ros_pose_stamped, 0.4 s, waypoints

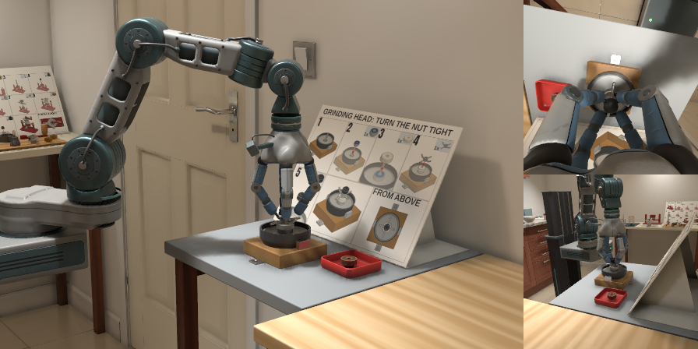R 465 -387 104, 0 0 -100, 53 85 0, 34, tips 0 -27 157, 26 0 157, 0 26 157, -26 0 158. Base. Camera -410 -1645 523, 53 82 -22, 84 -54 0
pose: {position: {x: 0.4648, y: -0.3869, z: 0.1037}, orientation: {x: -0.274, y: -0.962, z: 0.000, w: 0.000}}
gripper: {position: 0.0336}
thumb: {thumb_x: 0.0000, thumb_y: -0.0265, thumb_z: 0.1574}
index: {index_x: 0.0264, index_y: 0.0000, index_z: 0.1571}
middle: {middle_x: 0.0000, middle_y: 0.0261, middle_z: 0.1569}
ring: {ring_x: -0.0261, ring_y: 0.0000, ring_z: 0.1576}
base: {forward: 0.0000, left: 0.0000, turn_left: 0.000}

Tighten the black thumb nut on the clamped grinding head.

pose: {position: {x: 0.4648, y: -0.3868, z: 0.1037}, orientation: {x: -0.275, y: -0.961, z: 0.000, w: 0.000}}
gripper: {position: 0.0191}
thumb: {thumb_x: 0.0000, thumb_y: -0.0175, thumb_z: 0.1575}
index: {index_x: 0.0195, index_y: 0.0000, index_z: 0.1576}
middle: {middle_x: 0.0000, middle_y: 0.0193, middle_z: 0.1574}
ring: {ring_x: -0.0176, ring_y: 0.0000, ring_z: 0.1576}
base: {forward: 0.0002, left: 0.0000, turn_left: 0.000}
